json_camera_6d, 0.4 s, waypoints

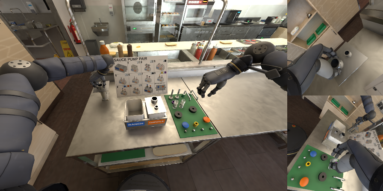R 309 -5 472, 0 71 70, -100 0 0, 19, tips 15 29 125, 24 64 125, 6 64 125, -10 40 66, -22 39 60. L -306 -66 680, -1 71 71, 100 5 -4, 29, tips 15 -24 124, 24 -68 125, 6 -68 125, -10 -40 63, -21 -39 56. Base. Camera 563, 0 -71 -71
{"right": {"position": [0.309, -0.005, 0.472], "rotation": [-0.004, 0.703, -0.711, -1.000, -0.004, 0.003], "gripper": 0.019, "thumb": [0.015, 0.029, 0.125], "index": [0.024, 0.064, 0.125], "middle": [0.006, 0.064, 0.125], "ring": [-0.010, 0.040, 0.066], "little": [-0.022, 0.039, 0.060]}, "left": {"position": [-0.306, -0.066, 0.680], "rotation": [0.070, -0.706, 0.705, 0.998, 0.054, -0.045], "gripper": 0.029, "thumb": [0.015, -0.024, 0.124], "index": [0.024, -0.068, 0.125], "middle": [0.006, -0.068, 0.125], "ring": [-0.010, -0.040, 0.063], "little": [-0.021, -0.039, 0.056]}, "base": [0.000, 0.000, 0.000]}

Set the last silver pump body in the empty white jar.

{"right": {"position": [0.309, -0.005, 0.472], "rotation": [-0.004, 0.703, -0.711, -1.000, -0.004, 0.003], "gripper": 0.019, "thumb": [0.015, 0.029, 0.125], "index": [0.024, 0.064, 0.125], "middle": [0.006, 0.064, 0.125], "ring": [-0.010, 0.040, 0.067], "little": [-0.022, 0.039, 0.060]}, "left": {"position": [-0.301, -0.114, 0.628], "rotation": [0.125, -0.702, 0.702, 0.992, 0.089, -0.088], "gripper": 0.014, "thumb": [0.019, -0.057, 0.112], "index": [0.022, -0.050, 0.119], "middle": [0.005, -0.051, 0.119], "ring": [-0.010, -0.041, 0.058], "little": [-0.021, -0.040, 0.053]}, "base": [0.000, 0.000, 0.000]}
